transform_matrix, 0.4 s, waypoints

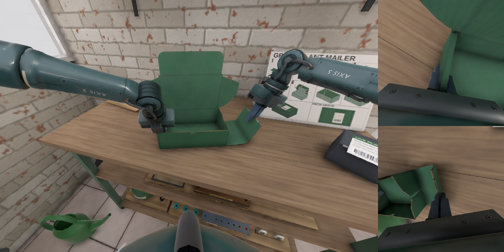R 518 -239 72, -2 33 -95, 6 -94 -33, 2. L 505 107 23, 42 3 -91, 6 -100 -1, 9. Base. Head 0 38. Camera 115 -1 352, 79 0 -62, 0 -100 0
right matrix: 0.998 0.058 -0.021 0.518 0.061 -0.944 0.325 -0.239 -0.001 -0.326 -0.945 0.072; gripper: 0.002
left matrix: 0.905 0.058 0.421 0.505 0.049 -0.998 0.031 0.107 0.422 -0.007 -0.907 0.023; gripper: 0.009
base: 0.000 0.000 0.000
head: -0.002 0.663

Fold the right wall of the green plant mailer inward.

right matrix: 0.998 0.059 -0.014 0.517 0.061 -0.975 0.213 -0.213 -0.001 -0.214 -0.977 0.113; gripper: 0.004
left matrix: 0.899 0.059 0.433 0.505 0.050 -0.998 0.032 0.107 0.435 -0.007 -0.901 0.020; gripper: 0.008
